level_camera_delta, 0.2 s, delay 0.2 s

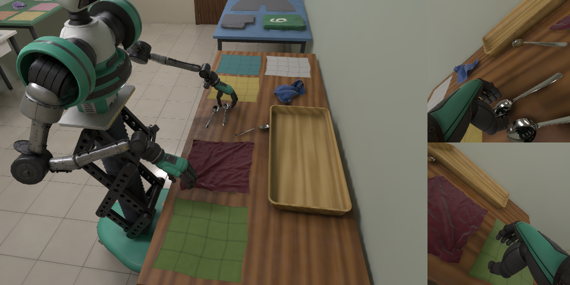R -137 778 685, 9 100 -1, 98 -9 -15, 50, tips 15 14 124, 21 79 125, 4 79 125, -13 80 122, -28 81 110. L 39 875 1295, 2 100 0, -99 2 10, 46, tips 15 -17 124, 21 -78 125, 4 -78 125, -13 -78 121, -28 -80 109. Base. Camera 1680, -2 66 75, 100 3 0

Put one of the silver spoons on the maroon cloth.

R500500500500500500499t500500500i500499500m500499500r500500500l500500500 L500509499500500500501t500500500i500500500m500500500r500500500l500500500 B500500500
